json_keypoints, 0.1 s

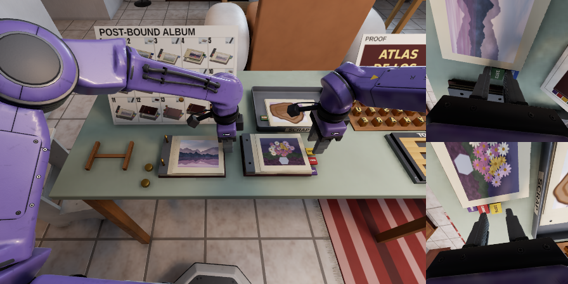R 499 -268 60, 1 -11 -99, 100 8 0, 35. L 503 -15 28, 0 -11 -99, 100 6 -1, 28. Base. Head 4 53. Camera 123 5 546, 60 4 -80, 7 -100 0
{"right": {"points": [498.3, -254.8, 179.4, 471.7, -270.3, 60.2, 526.6, -265.9, 60.1]}, "left": {"points": [503.1, -1.4, 147.1, 527.4, -13.5, 27.7, 479.3, -16.6, 28.0]}, "base": [0.0, 0.0, 0.000], "head": [0.071, 0.930]}

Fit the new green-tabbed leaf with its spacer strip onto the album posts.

{"right": {"points": [497.4, -253.4, 161.2, 470.8, -269.4, 42.1, 525.7, -265.0, 41.9]}, "left": {"points": [502.1, 0.8, 144.8, 532.6, -13.0, 26.0, 474.5, -16.7, 25.8]}, "head": [0.072, 0.929]}
